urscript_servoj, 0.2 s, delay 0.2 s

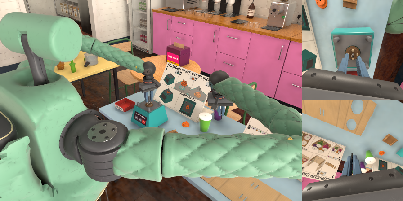R joints 94 59 -96 119 -107 79 -144, 744 -278 290, 32 -2 -95, -41 90 -16, 4. L joints 101 43 -118 103 -87 68 -52, 779 215 167, 0 0 -100, -94 33 0, 24. Torso joints 711. Base. Camera -211 -656 946, 65 56 -51, 65 -76 -1
servoj([1.6422, 1.0224, -1.6716, 2.0693, -1.8662, 1.3757, -2.5078]) # right
rq_move(245) # right
servoj([1.7652, 0.7466, -2.0617, 1.7929, -1.5133, 1.1881, -0.9026]) # left
rq_move(200) # left
set_torso([0.711])
set_base([0.000, 0.000, 0.0000])

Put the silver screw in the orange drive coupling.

servoj([1.6431, 1.0227, -1.6711, 2.0699, -1.8655, 1.3764, -2.5078]) # right
rq_move(255) # right
servoj([1.7607, 0.7412, -2.0749, 1.7891, -1.5186, 1.1721, -0.9007]) # left
set_base([0.000, 0.000, -0.0003])
